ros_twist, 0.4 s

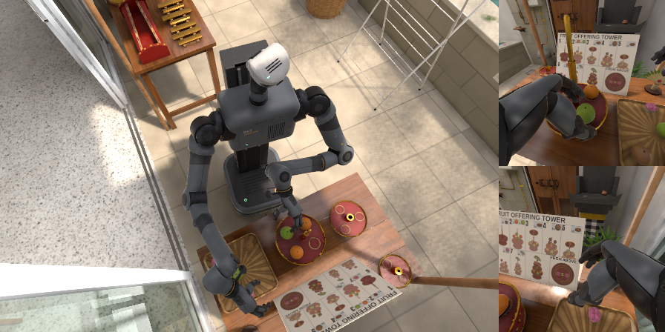R 691 -187 221, -4 57 -82, 100 7 0, 65, tips 16 6 124, 27 87 125, 6 88 124, -13 41 66. L 464 -15 194, 38 -42 -82, -75 -66 -1, 65, tips 17 -6 124, 27 -87 125, 6 -87 125, -13 -40 66. Base. Camera 616 -181 1335, -36 8 -93, 28 96 -3

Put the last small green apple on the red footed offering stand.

right_twist: {linear: {x: 0.000, y: 0.000, z: 0.000}, angular: {x: 0.00, y: 0.00, z: 0.00}}
right_gripper: {position: 0.066}
right_thumb: {thumb_x: 0.000, thumb_y: 0.000, thumb_z: 0.000}
right_index: {index_x: 0.000, index_y: 0.000, index_z: 0.000}
right_middle: {middle_x: 0.000, middle_y: 0.000, middle_z: 0.000}
right_ring: {ring_x: 0.000, ring_y: 0.000, ring_z: 0.000}
left_twist: {linear: {x: 0.084, y: -0.191, z: -0.056}, angular: {x: 0.00, y: 0.01, z: -0.31}}
left_gripper: {position: 0.065}
left_thumb: {thumb_x: 0.000, thumb_y: 0.000, thumb_z: 0.000}
left_index: {index_x: 0.000, index_y: 0.000, index_z: 0.000}
left_middle: {middle_x: 0.000, middle_y: 0.000, middle_z: 0.000}
left_ring: {ring_x: 0.000, ring_y: 0.000, ring_z: 0.000}
cmd_vel: {linear: {x: 0.000, y: 0.000}, angular: {z: 0.000}}
